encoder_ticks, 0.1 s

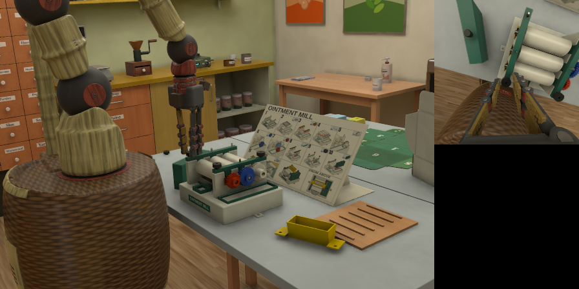R joints -8 -18 36 132 0 30 163, 313 43 873, 0 0 -100, 42 -91 0, 30. Torso joints 144. Base. Camera -219 -1152 1254, 44 85 -28, 88 -47 -6
1953,1847,2454,3549,2050,2389,3905,30,144,0,0,2048

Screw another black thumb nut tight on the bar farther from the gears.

1951,1847,2455,3549,2048,2389,3778,36,144,0,0,2048
